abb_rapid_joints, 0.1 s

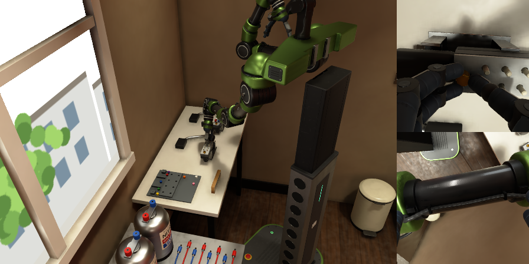R joints -5 79 126 -4 114 2, 275 -197 1626, 0 0 -100, 100 0 0, 126, tips 0 -75 146, 12 74 147, -12 74 147. L joints -26 37 43 -24 -110 -39, 580 24 954, 1 -2 -100, -46 89 -2, 4, tips 0 14 145, 12 -8 146, -12 -6 146. Torso joints 815. Base. Camera -663 1274 2261, 60 -56 -58, -71 -70 -5
T_ROB_R: MoveAbsJ [-5.2,79.3,126.3,-3.7,114.5,2.5], vmax, fine, tool0;
T_ROB_R: g_MoveTo 126.1;
T_ROB_R: Set_thumb [0.0,-74.8,145.6];
T_ROB_R: Set_index [11.5,73.6,146.7];
T_ROB_R: Set_middle [-11.5,73.6,146.7];
T_ROB_L: MoveAbsJ [-25.8,36.9,42.6,-23.6,-110.2,-38.9], vmax, fine, tool0;
T_ROB_L: g_MoveTo 4.2;
T_ROB_L: Set_thumb [0.0,14.1,145.1];
T_ROB_L: Set_index [11.5,-7.9,146.3];
T_ROB_L: Set_middle [-11.5,-6.4,145.9];
Set_torso [815.2];
Set_base [0.0,0.0,0.0];

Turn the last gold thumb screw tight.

T_ROB_R: MoveAbsJ [-5.2,79.3,126.3,-3.7,114.4,2.4], vmax, fine, tool0;
T_ROB_L: MoveAbsJ [-28.0,31.0,52.7,-34.4,-101.7,-63.8], vmax, fine, tool0;
T_ROB_L: g_MoveTo 0.0;
T_ROB_L: Set_thumb [0.0,5.1,141.8];
T_ROB_L: Set_index [11.5,-1.2,143.6];
T_ROB_L: Set_middle [-11.5,-1.5,144.0];
Set_base [0.1,0.1,0.0];
